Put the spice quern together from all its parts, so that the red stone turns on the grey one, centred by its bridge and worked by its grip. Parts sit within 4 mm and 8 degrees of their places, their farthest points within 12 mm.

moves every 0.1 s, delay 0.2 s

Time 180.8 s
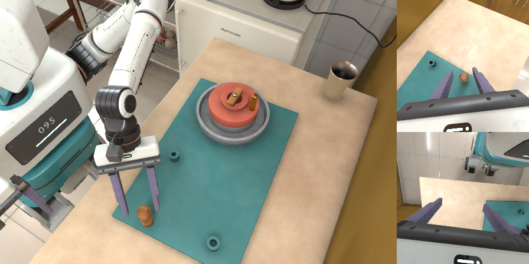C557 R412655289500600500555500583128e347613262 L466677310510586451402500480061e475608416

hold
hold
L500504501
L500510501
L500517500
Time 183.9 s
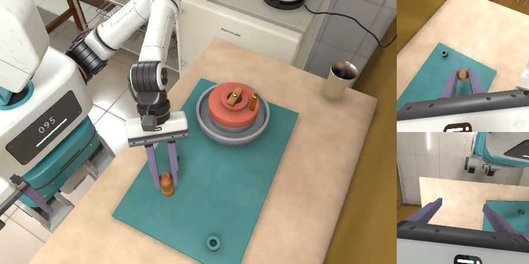C557 R412655289500600500555500583128e347613262 L484673329509586451402500481032e480617439

L534485535e499513526
L534485534e498512522
L534485534e498511519
L533485535e498510516
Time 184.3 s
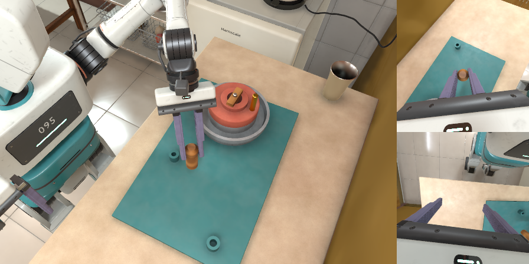C557 R412655289500600500555500583128e347613262 L498667342509586451402500481032e480622449

L534484535e498508513
L534485535e498507510
L534485534e499506507
L534485534500499500500e499503504
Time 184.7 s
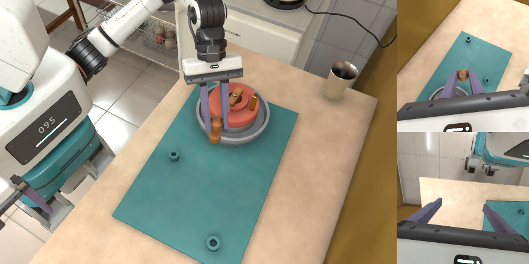C557 R412655289500600500555500583128e347613262 L513660358509587451402500481032e479627456

L534485535
L533485534
L531486532
L526492526
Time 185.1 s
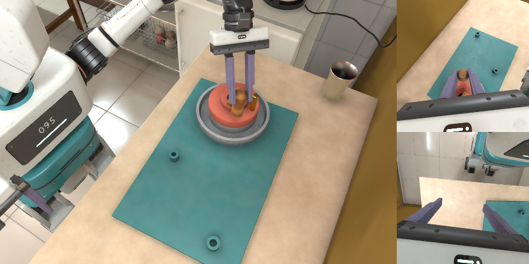C557 R412655289500600500555500583128e347613262 L530652376509586450402499481032e479629458

L519499518
L510504509
L503506503
L501504501
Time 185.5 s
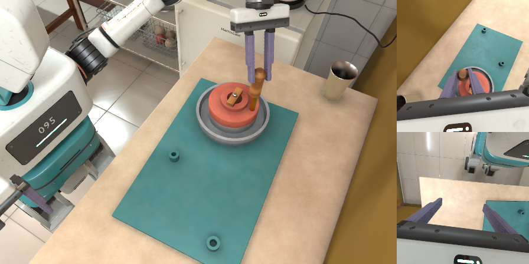C557 R412655289500600500555500583128e347613262 L540649386509586451402499481032e480629456

hold
hold
hold
L499504499
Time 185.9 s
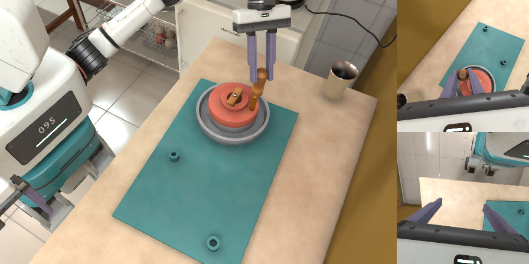C557 R412655289500600500555500583128e347613262 L540651387509587451402499481032e480629457

L498508499
L499509500
L500510501
L500514500e498503506
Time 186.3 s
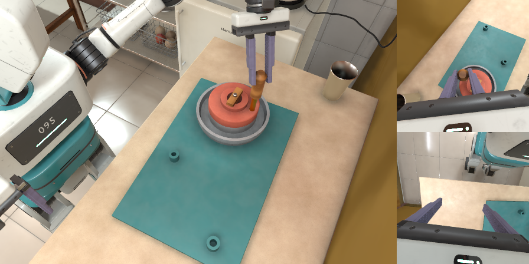C557 R412655289500600500555500583128e347613262 L540654386509587451402500480032e480631458

L500517500
L500518500
L500519500
L500519500
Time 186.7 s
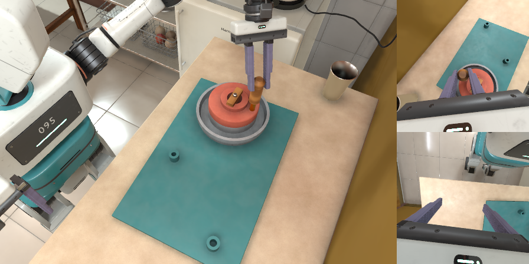C557 R412655289500600500555500583128e347613262 L540660386509587451402500480032e479632460

L499517500
L500513500
L500509501501500500500
L500504500
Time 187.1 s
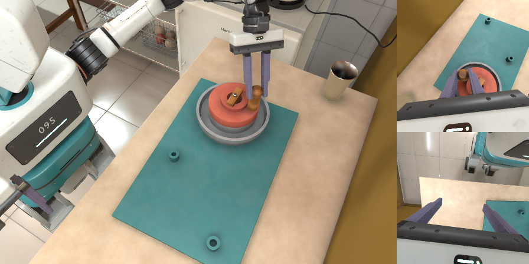C557 R412655289500600500555500583128e347613262 L540668386509587451402499481032e479637464

hold
L500502500500500500500
hold
hold
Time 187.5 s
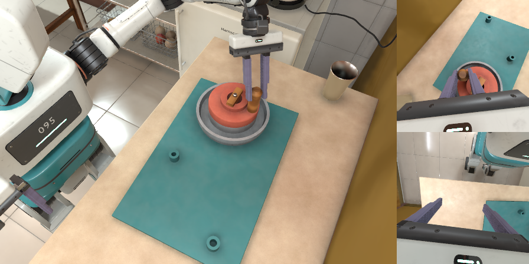C557 R412655289500600500555500583128e347613262 L540669386510587451402500481032e479638464

L500502500500500500521
hold
hold
hold
hold
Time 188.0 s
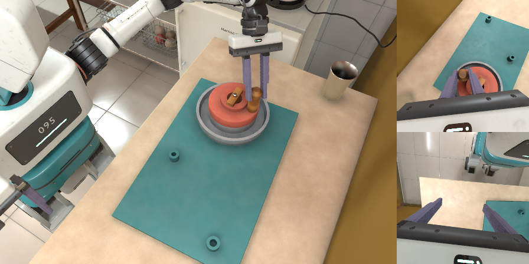C557 R412655289500600500555500583128e347613262 L540669386510587451402500481032e479638464

hold
L500498500
L500495502
L499491505
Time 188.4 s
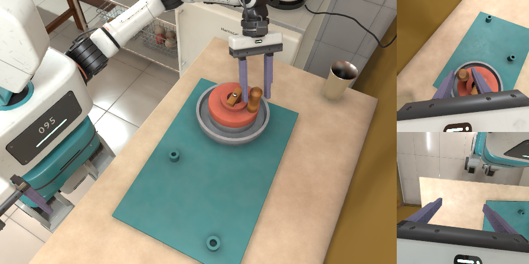C557 R412655289500600500555500583128e347613262 L540669386510587451402500481053e479638464

L498484509
L497477513
L495470517
L491466520
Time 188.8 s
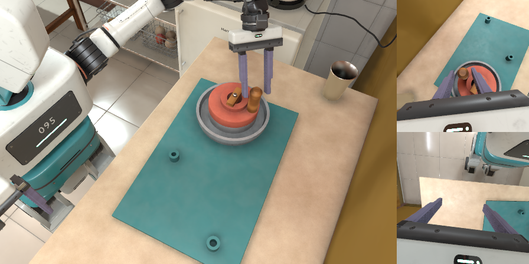C557 R412655289500600500555500583128e347613262 L540665389510587451402500480053e479637465

L485469520
L480476519e491494509
L480483514
L484489510
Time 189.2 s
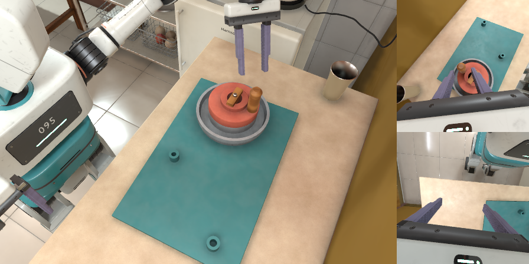C557 R412655289500600500555500583128e347613262 L534650398510586451402500480053e475634467

L490495506
L495497503
hold
L499499500
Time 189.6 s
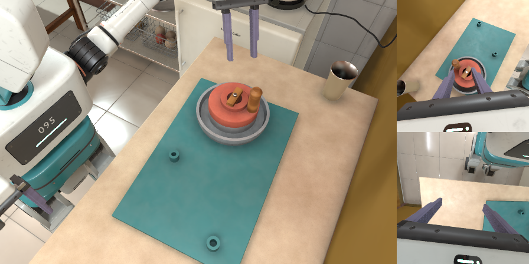C557 R412655289500600500555500583128e347613262 L528646402510587451402501480053e473634470

hold
L500500500
hold
hold
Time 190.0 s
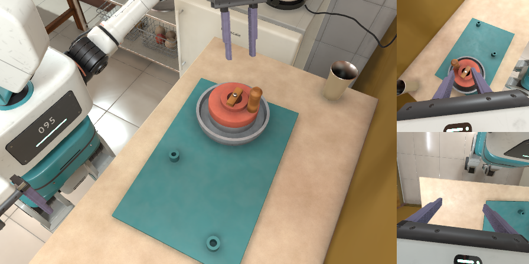C557 R412655289500600500555500583128e347613262 L528645402510587451402500480053e473634470

hold
hold
hold
hold
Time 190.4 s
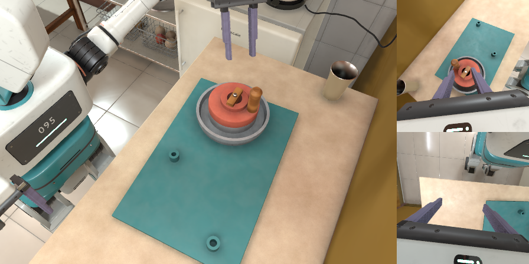C557 R412655289500600500555500583128e347613262 L528645402510587451402500480053e473634470

hold
hold
hold
hold
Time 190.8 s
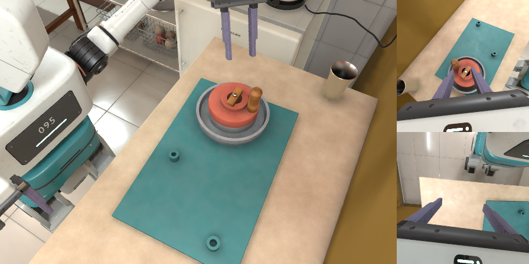C557 R412655289500600500555500583128e347613262 L528645402510587451402500480053e473634470

done
